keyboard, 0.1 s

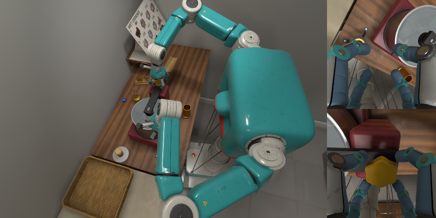R -66 760 639, -2 100 1, 89 1 45, 53, tips 0 -33 123, 34 0 123, 0 33 123, -33 0 123. L -66 685 318, -28 95 14, -84 -31 44, 46, tips 0 30 123, 30 0 123, 0 -30 123, -30 0 123. Base. Camera 1885, -5 85 52, 100 5 0

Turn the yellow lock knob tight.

R> s1 x5 thumb 0 4 0 index -4 0 0 middle 0 -4 0 ring 4 0 0 L> x1
